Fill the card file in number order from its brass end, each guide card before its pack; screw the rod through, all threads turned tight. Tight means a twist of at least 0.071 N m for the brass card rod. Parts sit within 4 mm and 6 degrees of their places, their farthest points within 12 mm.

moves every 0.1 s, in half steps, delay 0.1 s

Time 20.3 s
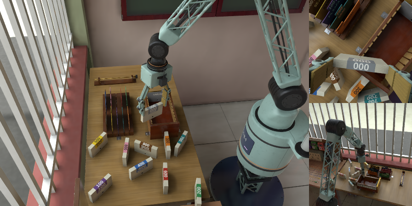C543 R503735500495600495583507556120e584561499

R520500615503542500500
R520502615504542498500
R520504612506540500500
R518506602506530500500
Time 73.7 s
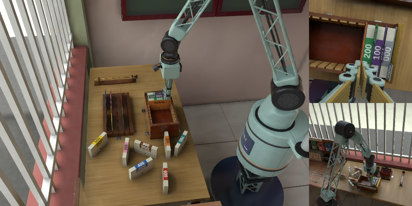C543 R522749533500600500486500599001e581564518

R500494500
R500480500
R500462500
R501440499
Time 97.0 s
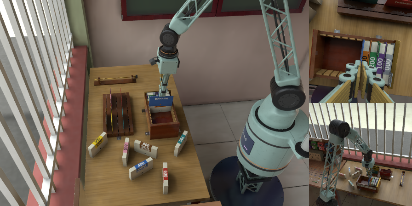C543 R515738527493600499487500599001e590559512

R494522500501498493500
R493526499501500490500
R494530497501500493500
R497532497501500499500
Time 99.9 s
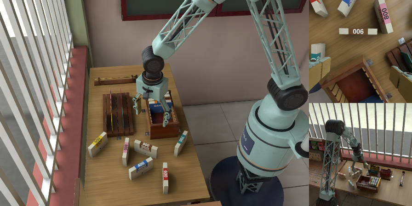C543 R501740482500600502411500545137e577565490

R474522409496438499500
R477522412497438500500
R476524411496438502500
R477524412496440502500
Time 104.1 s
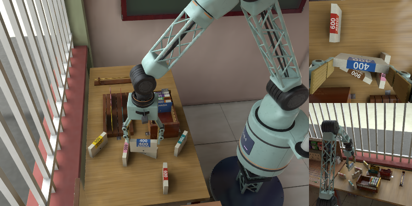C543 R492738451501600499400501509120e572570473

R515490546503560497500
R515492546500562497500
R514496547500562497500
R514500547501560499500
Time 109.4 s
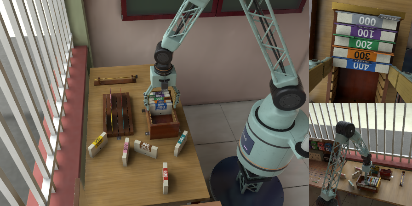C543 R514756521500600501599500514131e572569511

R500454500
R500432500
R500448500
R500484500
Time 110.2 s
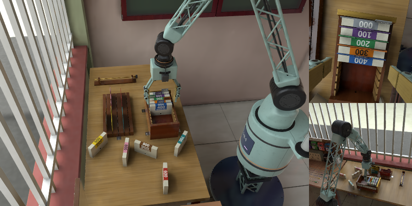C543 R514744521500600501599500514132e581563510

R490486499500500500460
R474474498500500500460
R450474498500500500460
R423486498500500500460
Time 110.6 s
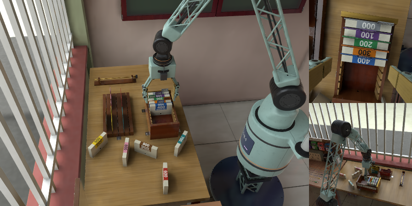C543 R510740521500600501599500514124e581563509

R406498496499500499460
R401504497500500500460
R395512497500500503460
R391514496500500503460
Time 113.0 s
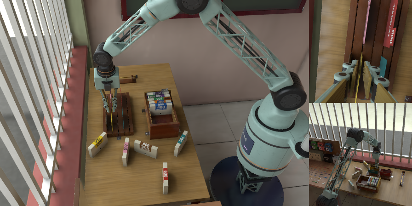C543 R446759519500600500599500514014e536599510

R500502500500500500486
hold
R500500500
hold
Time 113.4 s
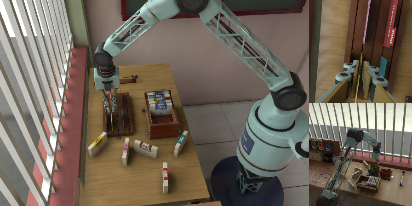C543 R446759519500600500599500514002e536599510

R500496500
R500482500
R500460500
R500434500
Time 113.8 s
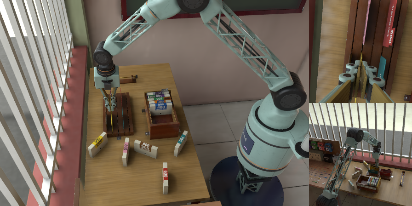C543 R446756519500600500599500514001e537598510

R503416500
R508406500500496497500
R517408499500490497500
R537432501500472497500
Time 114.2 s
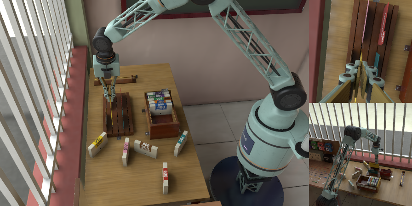C543 R448735519499600500598501517001e548587509

R557456500497454497500
R566476498497446497500
R571486499497442494500
R571490499498442496500
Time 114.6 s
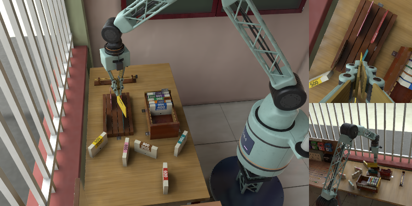C543 R459728519499600499587501549001e556580509

R569490501497442494500
R571488499497442494500
R569490498500442494500
R571490499500442494500
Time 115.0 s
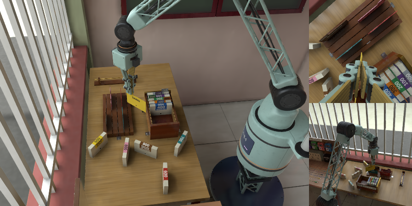C543 R475726519502600498558501582001e566572509

R571490499500442494500
R571494499498442493500
R571498499500442494500
R569504501501444493500
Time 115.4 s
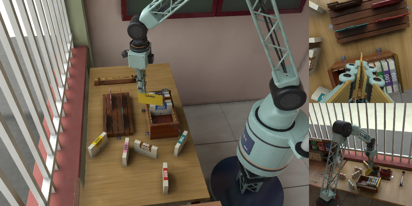C543 R490724518504600499517501599001e576566508

R568512499501450493500
R547522499501470496500
R524528500500488497500
R506520500
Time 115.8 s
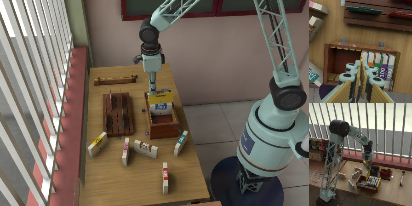C543 R503727518506600501487500599001e583562507

R500508500
hold
hold
R500512500
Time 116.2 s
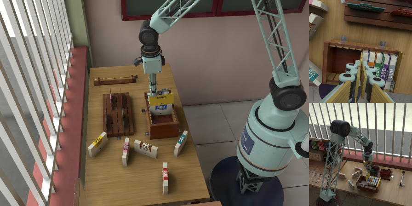C543 R503729518507600501486500599001e581563507

R500526503
R499534504
R497532503
R496532502
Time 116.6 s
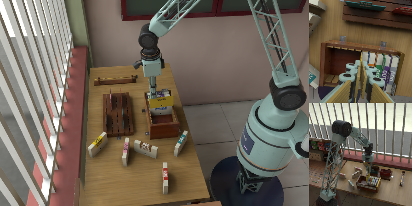C543 R503735519507600501486500599001e578565508

R494530500500500503500
R500524500500500506500
R506518500500500508500
R507520501499500507500
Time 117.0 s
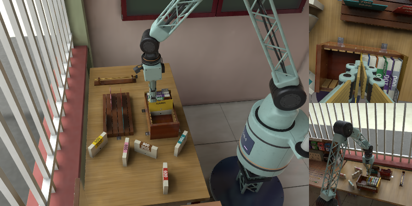C543 R503741519504600501486500599001e575567508

R506526503497500506500
R503530503499500501500
R500528500
R501522499
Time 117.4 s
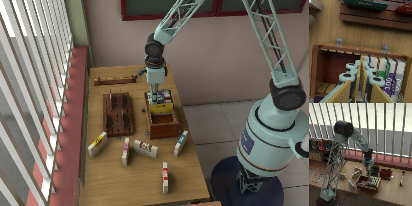C543 R504747519500600500486500599001e574567509

R501514499
hold
R500500500
hold
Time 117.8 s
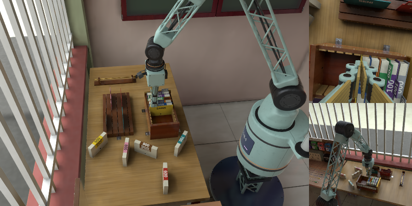C543 R504749519500600500486500599001e572569510

hold
R500500500500500500540
R500498500500500500540
R500498500500500500540
R500494500500500500540
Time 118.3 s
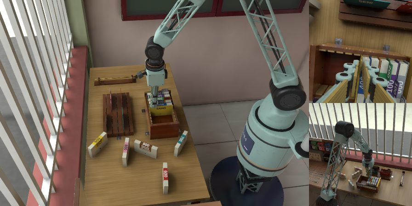C543 R504749519500600500486500599017e572569510

R500482500500500500540
R499466499500500500540
R488450492500500500540
R472448480500502500540
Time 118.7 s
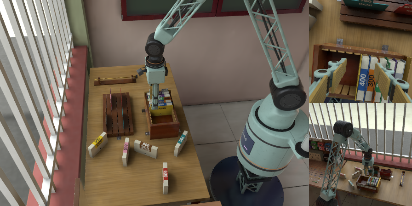C543 R503742519500600500486500599082e576566508

R444466463500510500540
R419492446499518499537
R406508437499522499500
R408508435500524500500
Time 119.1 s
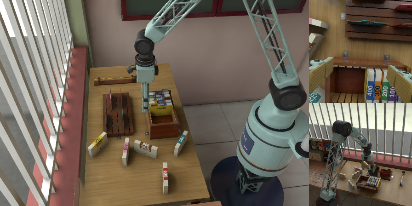C543 R487738508501600500498500600133e570569503

R406508434500526503500
R405510435500526503500
R405508435497526503500
R405510435497526503500
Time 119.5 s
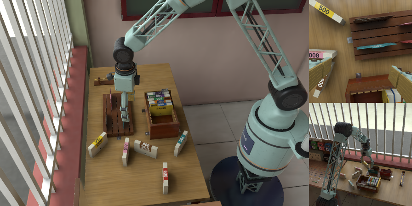C543 R470739496502600501515499599133e560576497

R406510437499526504500
R405512435499526504500
R410516438497526506500
R415526442497524506500
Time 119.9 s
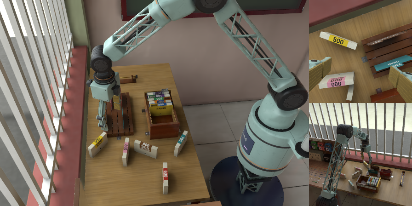C543 R449741482502600501535498594133e546588490

R428538451499522504500
R439554461499520504500
R460564472499514504500
R475566483497508506500
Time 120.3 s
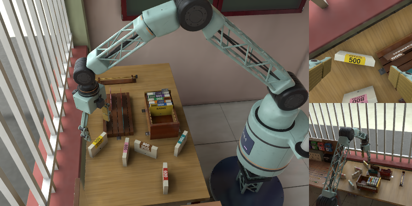C543 R435749472502600501550498587133e534602483

R488560492497504506500
R497544500
R501522501
hold
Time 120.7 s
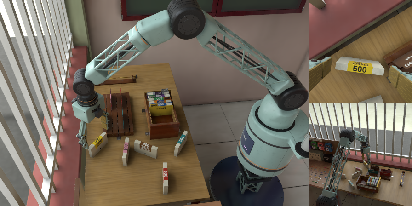C543 R433760471501600500552499586133e529609482

R500502500
hold
hold
hold
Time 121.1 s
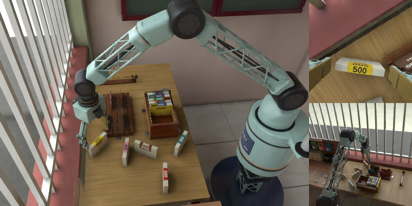C543 R433761471500600500552500586133e529609482

R500512500
R500524500
R500530500
R500524500
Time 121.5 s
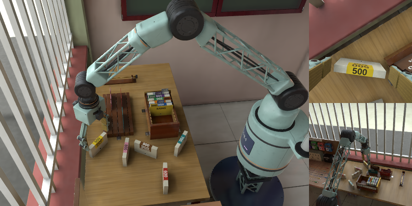C543 R433764471500600500552500586133e528610482

R500512500
R500504500
hold
hold
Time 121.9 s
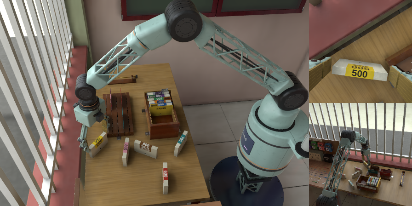C543 R433767471500600500552500586133e527612482

R500500500500500500484
hold
hold
hold
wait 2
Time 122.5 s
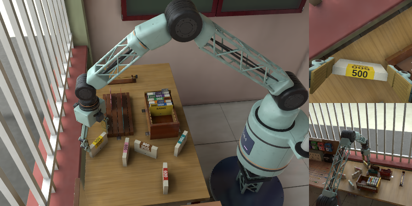C543 R433767471500600500552500586121e527612482

R500496500
R501480501500500500496
R506456503
R515430508500496500500
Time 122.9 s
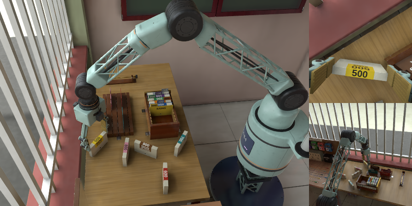C543 R433764471500600500552500586120e527611482

R528414514501488499500
R544416523501468499500
R557426530503450497500
R565442535501442496500
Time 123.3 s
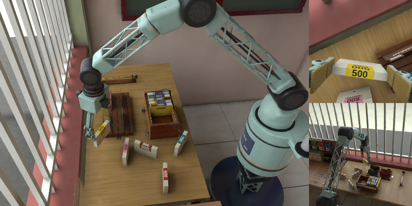C543 R442745476498600501531500595120e540594485

R571452537503440494500
R574464540504438496500
R579470541504438496500
R580474543503438497500
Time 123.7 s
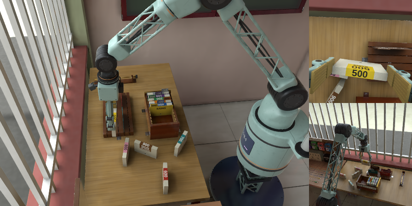C543 R456737483498600502490498599120e550584488

R581476541503438497500
R581476541503440497500
R580476543504440496500
R579474541504438496500
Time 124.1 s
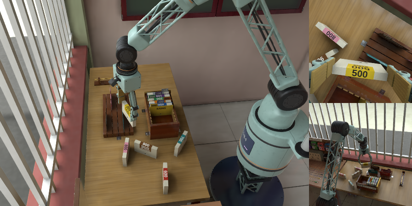C543 R474732492496600502446496584120e565573493

R579474541503438497500
R580476543504440498500
R579476541503440500500
R579478541503440497500
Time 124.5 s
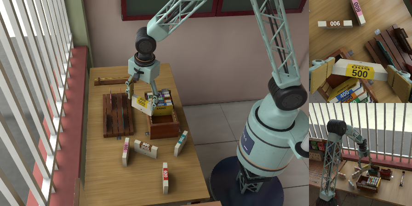C543 R491727501494600502413494550120e580563498

R580482543503440497500
R580498543503440497500
R577516540501442499500
R557540530501456499500
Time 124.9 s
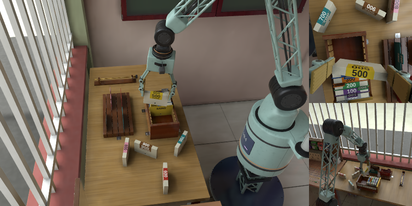C543 R508725510492600500400492505120e595556502

R536558519503472497500
R516558509503486497500
R504544504
R501522501501498499500
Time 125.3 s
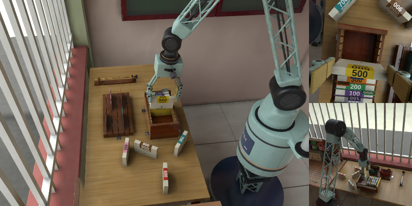C543 R515736514493600499401493486120e593557506

hold
hold
hold
R500514503
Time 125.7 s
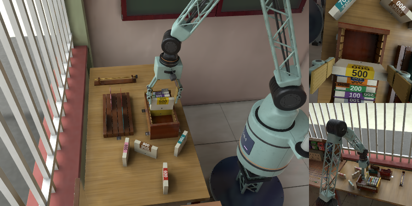C543 R515738514493600499401493485120e590558506

R500528506
R502532507
R504528504
R500524503501500496500
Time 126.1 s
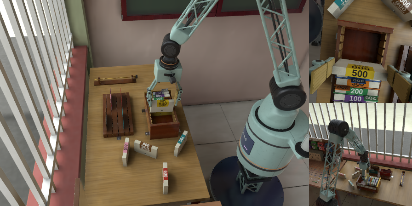C543 R516745515494600499401493485120e585561507

R496522502501500493500
R493524502501500490500
R494530500501500493500
R497530500
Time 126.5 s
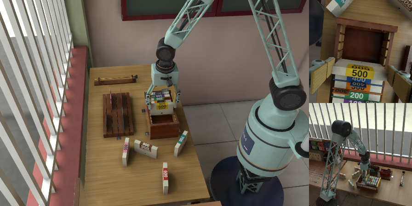C543 R515750516501600500401500485120e576566508

R500528500
R500520500
R499514499
R500506500
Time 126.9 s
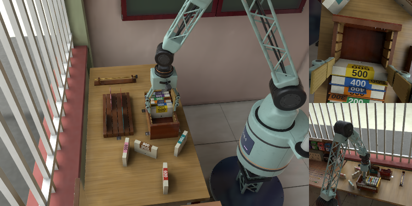C543 R515755516500600500401500485120e573568508

hold
hold
hold
R500500500500500500511
hold
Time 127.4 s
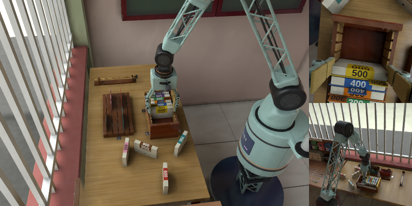C543 R515756516500600500401500485120e572568508

hold
hold
hold
hold
